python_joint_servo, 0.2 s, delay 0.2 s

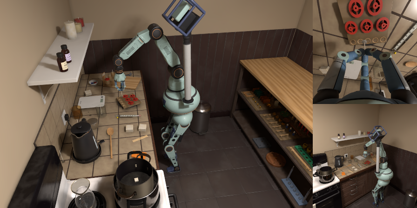R joints -9 17 107 -1 51 -68, 453 76 1061, 0 0 -100, 22 98 1, 0, tips 0 -8 146, 7 4 146, -7 4 147. Torso joints 315. Base. Camera 328 1704 2034, -8 -81 -57, -99 11 -2
arm.servo_j([-0.165, 0.298, 1.866, -0.012, 0.893, -1.179])
arm.gripper.move(0.000)
arm.move_thumb(0.000, -0.008, 0.146)
arm.move_index(0.007, 0.004, 0.146)
arm.move_middle(-0.007, 0.004, 0.147)
torso.move(0.315)
base.move(0.000, 0.000, 0.000)

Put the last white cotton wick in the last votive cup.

arm.servo_j([0.029, 0.336, 1.804, 0.002, 0.916, -1.381])
arm.move_thumb(0.000, -0.006, 0.146)
arm.move_index(0.004, 0.003, 0.145)
arm.move_middle(-0.006, 0.003, 0.146)
